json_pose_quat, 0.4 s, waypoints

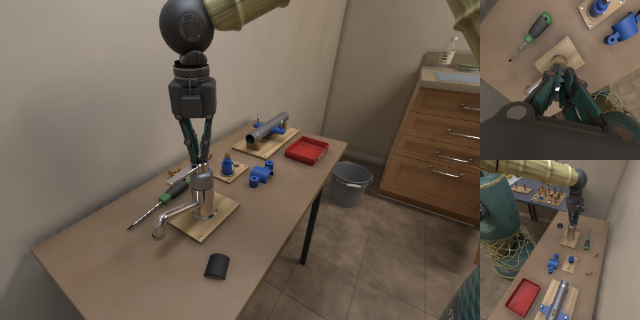R 673 -10 959, 1 -1 -100, -80 -60 0, 9. Camera 351 297 1199, 49 -70 -52, -82 -58 0
{"arm": {"position": [0.673, -0.010, 0.959], "rotation": [0.002, 0.895, -0.445, 0.008], "gripper": 0.009}}

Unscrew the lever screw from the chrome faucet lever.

{"arm": {"position": [0.676, -0.001, 0.958], "rotation": [0.003, 1.000, -0.014, 0.003], "gripper": 0.000}}
